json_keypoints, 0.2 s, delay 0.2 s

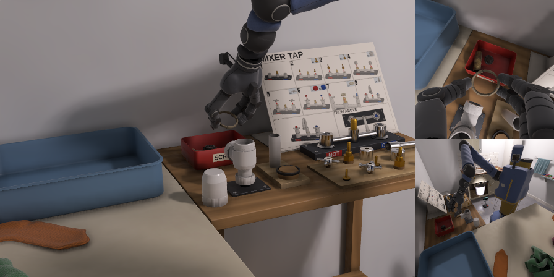R 928 -56 147, 53 -7 -85, -5 -100 6, 51, tips 0 -37 176, 15 36 178, -15 35 178. Base. Camera -66 778 513, 75 -58 -31, -62 -78 -5
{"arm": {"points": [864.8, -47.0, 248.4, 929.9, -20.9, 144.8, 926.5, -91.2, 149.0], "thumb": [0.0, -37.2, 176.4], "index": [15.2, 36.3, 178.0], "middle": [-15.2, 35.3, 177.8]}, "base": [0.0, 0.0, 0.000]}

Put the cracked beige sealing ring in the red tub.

{"arm": {"points": [903.3, -67.7, 187.3, 1000.9, -54.8, 113.2, 992.9, -109.8, 113.9], "thumb": [0.0, -27.2, 174.4], "index": [15.2, 28.3, 176.3], "middle": [-15.2, 29.2, 176.6]}}
